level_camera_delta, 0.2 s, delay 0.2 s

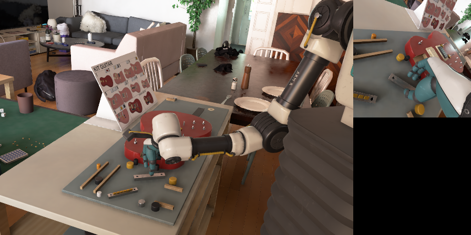R -39 553 848, 0 100 0, -27 0 96, 30, tips 15 25 125, 24 69 125, 6 69 125, -10 40 66, -22 39 59. Base. Camera 604, 3 40 92, 100 -9 0

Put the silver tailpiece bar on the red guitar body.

R500527500500500500501t500500500i500501500m500499501r500499500l500501499 B500500500
